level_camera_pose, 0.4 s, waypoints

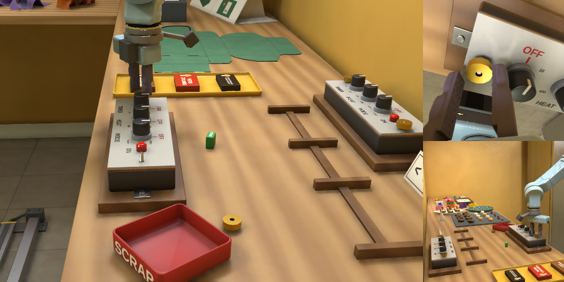R -114 311 895, 0 100 1, 64 1 -77, 30. Camera 398, 1 42 91, 100 -3 0
R472578474500600501564501423030

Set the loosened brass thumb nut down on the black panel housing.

R471579473500600501555501416030
